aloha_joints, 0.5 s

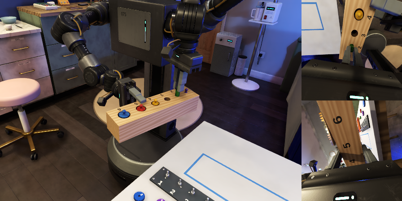R joints 91 -21 -130 81 34 -29 -168, 454 360 111, 26 96 -4, -7 -3 -100, 61. L joints -10 128 17 133 -63 31 136, 347 419 173, -1 -6 -100, -24 -97 6, 9. Torso joints 554. Camera 876 751 482, -66 -56 -51, -66 75 3
[-0.179, 2.228, 0.302, 2.313, -1.097, 0.547, 2.367, 0.08, 1.586, -0.372, -2.274, 1.411, 0.586, -0.504, -2.924, 0.55, 0.554]

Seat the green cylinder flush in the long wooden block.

[-0.204, 2.217, 0.298, 2.330, -1.083, 0.508, 2.381, 0.08, 1.579, -0.370, -2.273, 1.411, 0.604, -0.506, -2.928, 0.45, 0.554]
